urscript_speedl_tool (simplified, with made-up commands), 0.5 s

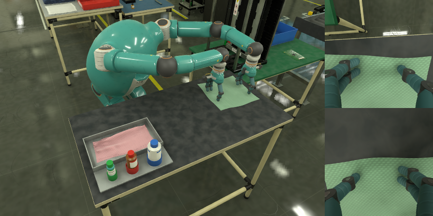R 288 781 1026, 0 100 1, -36 -1 93, 76, tips 0 -47 145, 12 46 147, -12 45 147. L 472 781 1089, 0 100 1, 35 1 -94, 75, tips 0 46 145, 12 -46 147, -12 -46 146. Base. Camera 798, 1 66 76, 100 -1 0

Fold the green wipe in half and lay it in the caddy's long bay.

right: speedl(in_tool([0.000, -0.015, 0.000, 0.00, 0.00, 0.00]), a=5)
right: rq_move(116)
right: set_thumb([0.000, -0.006, 0.000])
right: set_index([0.000, -0.009, 0.000])
right: set_middle([0.000, -0.009, 0.000])
left: speedl(in_tool([0.000, 0.014, 0.000, 0.01, 0.00, 0.00]), a=5)
left: rq_move(135)
left: set_thumb([0.000, -0.013, -0.001])
left: set_index([0.000, 0.010, 0.000])
left: set_middle([0.000, 0.012, 0.000])
set_base([0.000, 0.000, 0.000])
